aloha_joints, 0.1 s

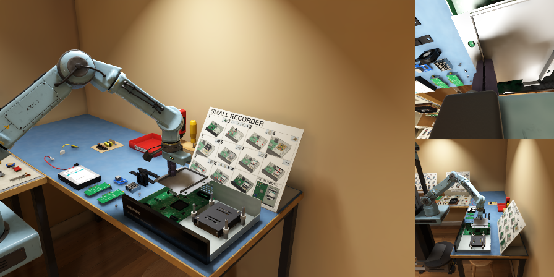R joints 2 51 -26 84 10 59 -51, 628 -175 109, 1 0 -100, -1 -100 0, 2. Torso joints 538. Base. Camera -118 -935 656, 72 58 -37, 63 -78 2
[0.029, 0.888, -0.458, 1.472, 0.182, 1.031, -0.896, 0.02, 0.538, 0.000, 0.000, 0.000]

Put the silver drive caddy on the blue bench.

[-0.072, 0.872, -0.464, 1.526, 0.208, 0.992, -0.824, 0.00, 0.538, 0.000, 0.000, 0.000]
